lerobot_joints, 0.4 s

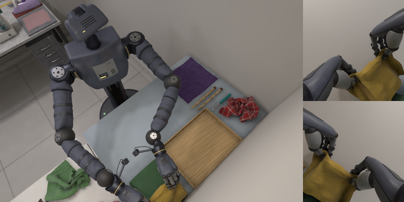R joints 71 23 -61 55 75 -13 -12, 833 -104 959, 63 35 -69, 61 33 72, 4, tips 15 38 125, 22 56 127, 5 57 127, -13 47 122, -28 49 109. L joints 80 13 -85 65 -2 -47 86, 809 13 960, 72 -7 -69, -69 7 -72, 0, tips 15 -38 124, 22 -53 126, 3 -53 127, -13 -47 122, -27 -49 109. Torso joints 587. Base. Camera 844 -22 1835, -45 17 -88, 47 88 -8
{"right_j1.pos": 70.9, "right_j2.pos": 22.9, "right_j3.pos": -61.1, "right_j4.pos": 54.8, "right_j5.pos": 75.4, "right_j6.pos": -13.2, "right_j7.pos": -12.1, "right_grip.pos": 4, "right_thumb_x.pos": 15.2, "right_thumb_y.pos": 37.8, "right_thumb_z.pos": 124.9, "right_index_x.pos": 22.4, "right_index_y.pos": 56.0, "right_index_z.pos": 127.2, "right_middle_x.pos": 4.7, "right_middle_y.pos": 57.4, "right_middle_z.pos": 127.2, "right_ring_x.pos": -12.6, "right_ring_y.pos": 46.7, "right_ring_z.pos": 122.0, "right_little_x.pos": -28.1, "right_little_y.pos": 49.1, "right_little_z.pos": 108.7, "left_j1.pos": 80.0, "left_j2.pos": 12.9, "left_j3.pos": -85.1, "left_j4.pos": 65.0, "left_j5.pos": -2.3, "left_j6.pos": -46.6, "left_j7.pos": 85.9, "left_grip.pos": 0, "left_thumb_x.pos": 15.0, "left_thumb_y.pos": -38.0, "left_thumb_z.pos": 124.4, "left_index_x.pos": 21.7, "left_index_y.pos": -53.0, "left_index_z.pos": 126.5, "left_middle_x.pos": 2.6, "left_middle_y.pos": -53.5, "left_middle_z.pos": 126.6, "left_ring_x.pos": -12.8, "left_ring_y.pos": -47.4, "left_ring_z.pos": 122.0, "left_little_x.pos": -27.2, "left_little_y.pos": -49.1, "left_little_z.pos": 109.4, "t1.pos": 586.8, "forward.pos": 0.0, "left.pos": 0.0, "turn_left.pos": 0.0}

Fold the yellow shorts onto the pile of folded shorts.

{"right_j1.pos": 63.3, "right_j2.pos": 26.6, "right_j3.pos": -55.9, "right_j4.pos": 64.5, "right_j5.pos": 58.4, "right_j6.pos": -13.2, "right_j7.pos": 0.7, "right_grip.pos": 0, "right_thumb_x.pos": 19.7, "right_thumb_y.pos": 75.6, "right_thumb_z.pos": 103.9, "right_index_x.pos": 18.4, "right_index_y.pos": 28.3, "right_index_z.pos": 114.1, "right_middle_x.pos": 5.0, "right_middle_y.pos": 42.6, "right_middle_z.pos": 119.6, "right_ring_x.pos": -12.6, "right_ring_y.pos": 46.6, "right_ring_z.pos": 122.0, "right_little_x.pos": -27.9, "right_little_y.pos": 48.9, "right_little_z.pos": 108.7, "left_j1.pos": 76.3, "left_j2.pos": 15.0, "left_j3.pos": -85.1, "left_j4.pos": 72.0, "left_j5.pos": -7.8, "left_j6.pos": -51.4, "left_j7.pos": 88.7, "left_grip.pos": 0, "left_thumb_x.pos": 20.4, "left_thumb_y.pos": -74.2, "left_thumb_z.pos": 105.3, "left_index_x.pos": 18.3, "left_index_y.pos": -28.0, "left_index_z.pos": 114.5, "left_middle_x.pos": 4.7, "left_middle_y.pos": -40.4, "left_middle_z.pos": 119.6, "left_ring_x.pos": -12.5, "left_ring_y.pos": -47.6, "left_ring_z.pos": 121.3, "left_little_x.pos": -27.1, "left_little_y.pos": -49.4, "left_little_z.pos": 109.4, "t1.pos": 587.0, "forward.pos": 0.0, "left.pos": 0.0, "turn_left.pos": 0.0}
